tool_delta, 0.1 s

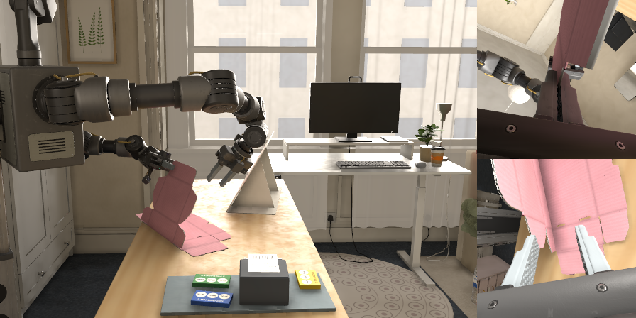R -70 399 1573, -60 77 22, 75 45 48, 44. L -232 394 1733, 54 0 -84, 77 41 49, 2. Base. Camera 603, 0 20 98, 100 0 0

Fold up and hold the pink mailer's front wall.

R500500500 L508443500501501529498
